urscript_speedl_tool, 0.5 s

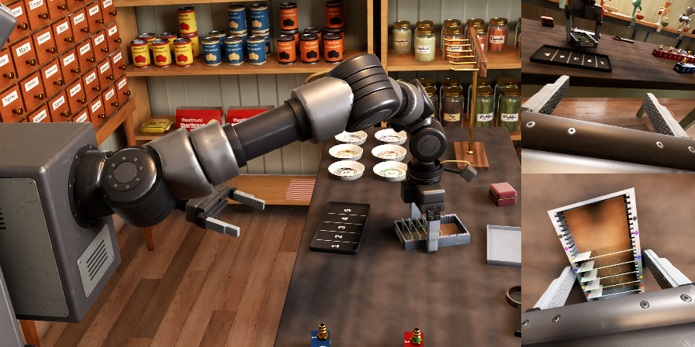R 279 729 1187, 0 100 0, 9 0 -100, 102. L -86 697 1240, 89 18 -43, -44 0 -90, 110. Camera 745, -3 43 90, 100 8 0

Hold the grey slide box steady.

speedl(in_tool([0.000, 0.000, 0.000, 0.00, 0.00, 0.00]), a=5) # right
rq_move(72) # right
speedl(in_tool([0.000, 0.000, 0.000, 0.00, 0.00, 0.00]), a=5) # left
rq_move(0) # left
